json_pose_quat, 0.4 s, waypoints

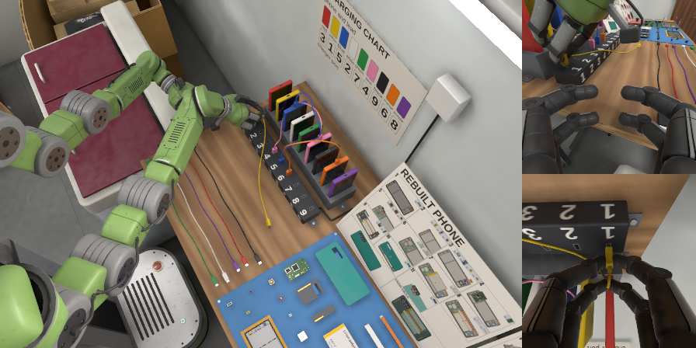R 685 197 73, 67 -1 -74, 0 100 -1, 2, tips 18 -8 145, 18 10 146, -18 3 146, -18 -6 146. L 550 270 49, 33 -90 -27, -94 -34 0, 24, tips 18 20 131, 18 -20 131, -18 -19 130, -18 20 130. Base. Camera 366 -433 1172, 19 37 -91, 87 -49 -2
{"right": {"position": [0.685, 0.197, 0.073], "rotation": [0.360, -0.003, 0.933, -0.005], "gripper": 0.002, "thumb": [0.018, -0.008, 0.145], "index": [0.018, 0.010, 0.146], "middle": [-0.018, 0.003, 0.146], "ring": [-0.018, -0.006, 0.146]}, "left": {"position": [0.550, 0.270, 0.049], "rotation": [0.345, 0.652, -0.460, 0.494], "gripper": 0.024, "thumb": [0.018, 0.020, 0.131], "index": [0.018, -0.020, 0.131], "middle": [-0.018, -0.019, 0.130], "ring": [-0.018, 0.020, 0.130]}, "base": [0.000, 0.000, 0.000]}

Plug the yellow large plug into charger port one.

{"right": {"position": [0.685, 0.194, 0.053], "rotation": [0.356, -0.004, 0.934, -0.007], "gripper": 0.000, "thumb": [0.018, 0.020, 0.127], "index": [0.018, -0.031, 0.116], "middle": [-0.018, -0.038, 0.112], "ring": [-0.018, 0.036, 0.113]}, "left": {"position": [0.551, 0.270, 0.049], "rotation": [0.345, 0.653, -0.460, 0.493], "index": [0.018, -0.019, 0.131]}}
